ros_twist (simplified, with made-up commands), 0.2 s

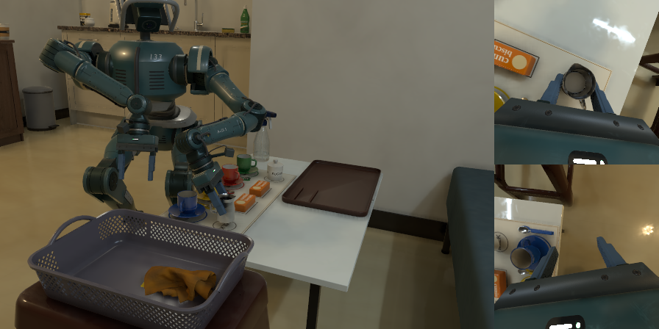R 489 86 122, 33 0 -94, 0 -100 0, 74. L 541 352 63, 7 48 -87, 99 -17 -1, 50. Base. Camera 1620 446 543, -95 -3 -31, -4 100 4

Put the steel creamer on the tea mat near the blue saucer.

right_twist: {linear: {x: 0.000, y: 0.000, z: 0.000}, angular: {x: 0.00, y: 0.00, z: 0.00}}
right_gripper: {position: 0.074}
left_twist: {linear: {x: 0.004, y: -0.004, z: -0.051}, angular: {x: 0.03, y: -0.03, z: -0.02}}
left_gripper: {position: 0.045}
cmd_vel: {linear: {x: 0.000, y: 0.000}, angular: {z: 0.00}}
